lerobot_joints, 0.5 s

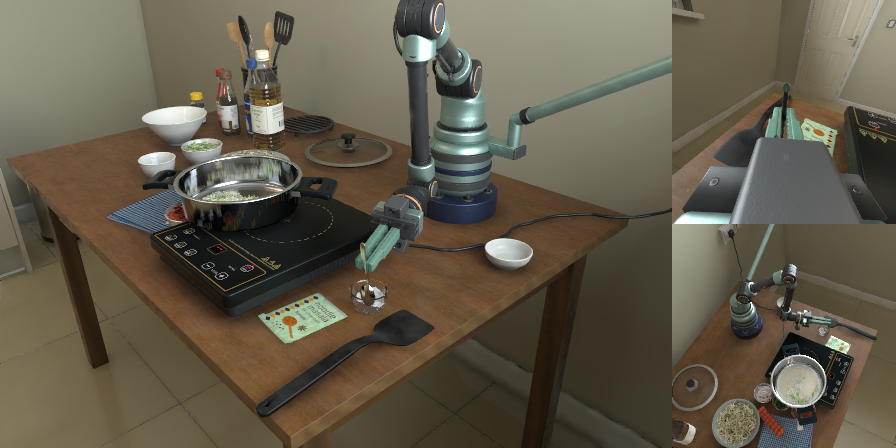R joints -21 52 140 -93 -3, 422 158 97, 92 35 -16, 36 -93 5, 7. Camera 948 721 556, -57 -69 -45, -76 65 -3
{"j1.pos": -20.5, "j2.pos": 52.1, "j3.pos": 139.5, "j4.pos": -92.6, "j5.pos": -2.7, "grip.pos": 8}

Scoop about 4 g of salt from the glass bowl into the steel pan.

{"j1.pos": -20.1, "j2.pos": 51.3, "j3.pos": 138.4, "j4.pos": -89.9, "j5.pos": -4.7, "grip.pos": 0}
